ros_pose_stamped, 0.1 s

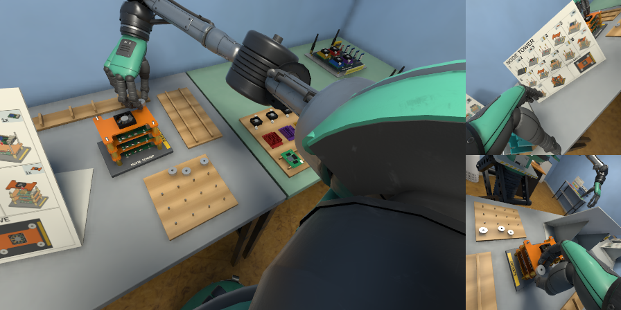R 567 -242 119, -1 2 -100, -48 88 3, 21, tips 15 29 124, 23 65 125, 6 65 125, -10 40 66, -22 39 60. L 383 372 213, 0 0 -100, -88 48 0, 96, tips 15 12 123, 21 -106 124, 4 -106 125, -13 -107 122, -28 -104 102. Base. Head -46 46. Camera 112 -57 483, 38 -50 -78, -71 -70 9
right_pose: {position: {x: 0.5668, y: -0.2417, z: 0.1193}, orientation: {x: 0.248, y: -0.969, z: -0.012, w: 0.004}}
right_gripper: {position: 0.0207}
right_thumb: {thumb_x: 0.0146, thumb_y: 0.0292, thumb_z: 0.1242}
right_index: {index_x: 0.0235, index_y: 0.0652, index_z: 0.1248}
right_middle: {middle_x: 0.0059, middle_y: 0.0647, middle_z: 0.1247}
right_ring: {ring_x: -0.0099, ring_y: 0.0401, ring_z: 0.0658}
right_little: {little_x: -0.0216, little_y: 0.0389, little_z: 0.0598}
left_pose: {position: {x: 0.3832, y: 0.3718, z: 0.2131}, orientation: {x: 0.512, y: -0.859, z: -0.001, w: 0.001}}
left_gripper: {position: 0.0960}
left_thumb: {thumb_x: 0.0151, thumb_y: 0.0120, thumb_z: 0.1231}
left_index: {index_x: 0.0211, index_y: -0.1057, index_z: 0.1242}
left_middle: {middle_x: 0.0040, middle_y: -0.1062, middle_z: 0.1253}
left_ring: {ring_x: -0.0125, ring_y: -0.1069, ring_z: 0.1215}
left_little: {little_x: -0.0281, little_y: -0.1044, little_z: 0.1022}
base: {forward: 0.0000, left: 0.0000, turn_left: 0.000}
head: {pan: -0.799, tilt: 0.804}

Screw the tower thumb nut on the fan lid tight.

right_pose: {position: {x: 0.5670, y: -0.2416, z: 0.1179}, orientation: {x: 0.236, y: -0.972, z: -0.012, w: 0.003}}
right_gripper: {position: 0.0150}
right_thumb: {thumb_x: 0.0147, thumb_y: 0.0332, thumb_z: 0.1243}
right_index: {index_x: 0.0235, index_y: 0.0622, index_z: 0.1248}
right_middle: {middle_x: 0.0059, middle_y: 0.0607, middle_z: 0.1247}
right_ring: {ring_x: -0.0099, ring_y: 0.0402, ring_z: 0.0652}
right_little: {little_x: -0.0214, little_y: 0.0388, little_z: 0.0598}
left_pose: {position: {x: 0.3829, y: 0.3716, z: 0.2134}, orientation: {x: 0.512, y: -0.859, z: -0.001, w: 0.001}}
